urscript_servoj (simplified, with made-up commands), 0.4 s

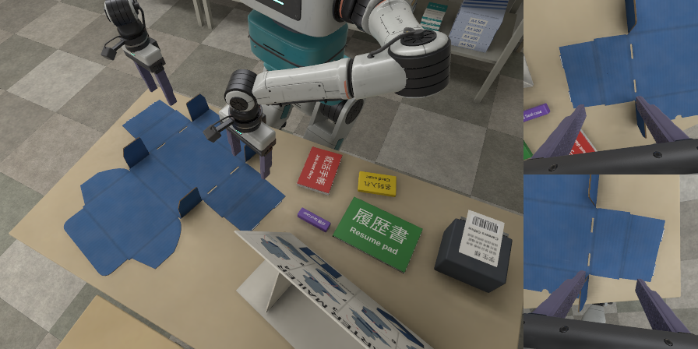R joints 94 49 -95 110 -84 84 -120, 423 -190 109, -3 8 -100, 1 -100 -8, 90. L joints 114 44 -120 111 -74 69 -120, 420 184 108, -3 -8 -100, 2 -100 8, 90. Torso joints 340. Base. Camera 737 596 823, -36 -42 -83, -70 71 -6
right: servoj([1.6440, 0.8596, -1.6550, 1.9224, -1.4689, 1.4715, -2.0947])
right: rq_move(75)
left: servoj([1.9924, 0.7696, -2.0951, 1.9300, -1.2848, 1.2112, -2.0985])
left: rq_move(75)
set_torso([0.340])
set_base([0.000, 0.000, 0.0000])

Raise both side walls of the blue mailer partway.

right: servoj([1.5957, 0.8922, -1.7146, 1.7658, -1.5408, 1.4108, -2.2836])
left: servoj([1.9116, 0.8131, -2.1401, 1.7855, -1.3596, 1.1804, -2.2638])
set_torso([0.341])
